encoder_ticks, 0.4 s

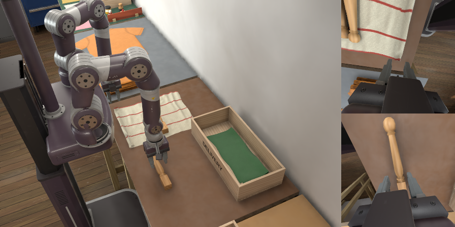R joints 6 11 70 101 -7 -2 -90, 280 -212 877, 1 0 -100, 100 1 1, 48. L joints 30 1 77 108 -2 -5 -118, 212 276 886, 0 0 -100, -100 0 0, 35. Torso joints 801. Base. Camera 67 -1070 1923, 24 71 -66, 93 -37 -6
2120,2170,2843,3198,1972,2025,1025,48,2393,2062,2921,3272,2020,1986,709,35,801,0,0,2048

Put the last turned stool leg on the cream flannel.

2121,2169,2864,3173,1981,2029,1015,48,2393,2062,2921,3272,2021,1986,708,35,801,0,0,2048
